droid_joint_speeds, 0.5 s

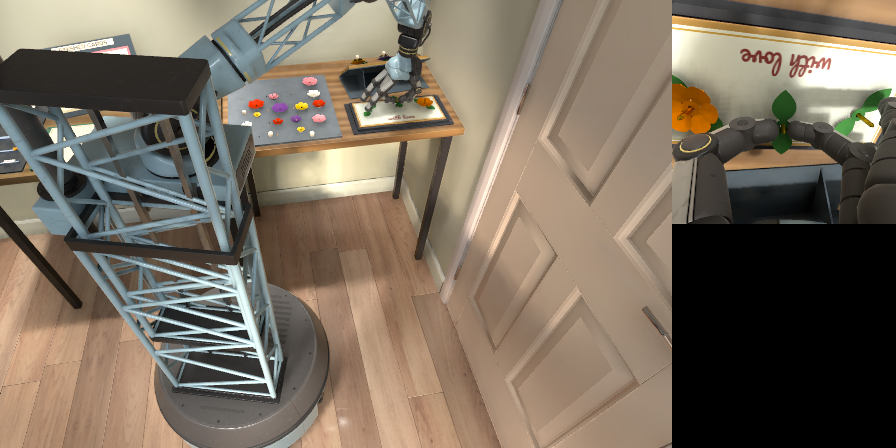R joints 52 65 27 73 -27 53 -130, 708 -467 835, -3 9 -100, -32 94 9, 9, tips 0 -18 158, 30 111 167, 0 14 160, -30 111 167. Torso joints 562. Camera -615 -398 1691, 65 7 -75, 11 -99 0

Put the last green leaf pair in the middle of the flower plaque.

[-0.01, 0.03, -0.01, -0.01, -0.01, -0.02, 0.00, 1.00, 0.000, 0.000, 0.000, 0.000, 0.000, 0.000, 0.000, 0.000, 0.000, 0.000, 0.000, 0.000, 0.000]
